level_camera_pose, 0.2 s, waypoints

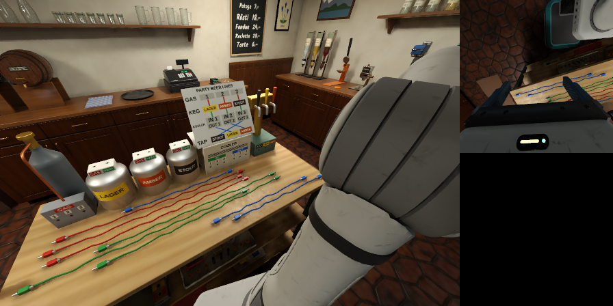R 415 304 350, -1 100 0, -97 0 -25, 110. Base. Camera 1470, 0 59 80, 100 1 0
R604576337499600500403500475110 B500500500

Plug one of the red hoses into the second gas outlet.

R602576338500600500403500475110 B512497553
